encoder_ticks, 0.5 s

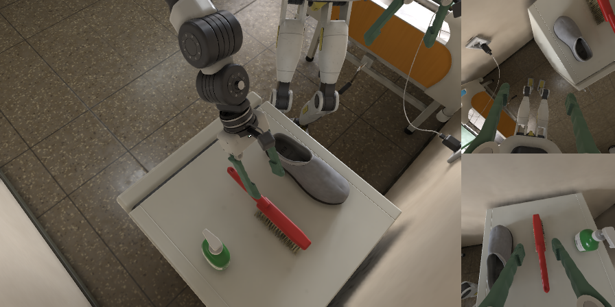R joints -40 135 61 91 -40 11 98, 729 -264 185, 41 40 -82, 71 -71 0, 62. L joints 161 9 -97 108 -75 39 -168, 432 32 327, 0 0 -100, 0 -100 0, 124. Torso joints 434. Camera 1005 -359 857, -45 2 -89, -1 100 3
1589,3590,2743,3088,1595,2178,3163,62,3875,2146,941,3280,1195,2487,140,124,434

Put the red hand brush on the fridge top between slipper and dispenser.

1605,3585,2743,3091,1583,2190,3166,62,3875,2146,941,3281,1195,2487,140,124,434
